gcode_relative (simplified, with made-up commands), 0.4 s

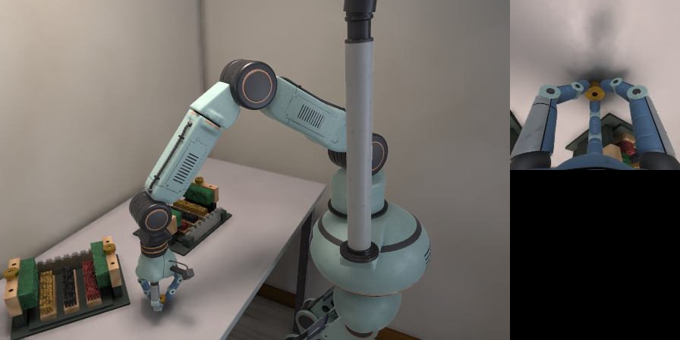R 317 441 24, 1 0 -100, 50 86 0, 21, tips 0 -18 145, 16 9 145, -18 10 146. Base. Camera -184 966 714, 39 -81 -44, -90 -44 2

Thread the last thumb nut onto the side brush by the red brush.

G91 G1 X31.7 Y-38.2 Z45.1 A-0.4 B0.1 C23.3 S19.8
M100 (thumb) 0.0 1.4 -1.4
M100 (index) -0.1 0.2 -1.0
M100 (middle) 0.9 -1.1 -1.0
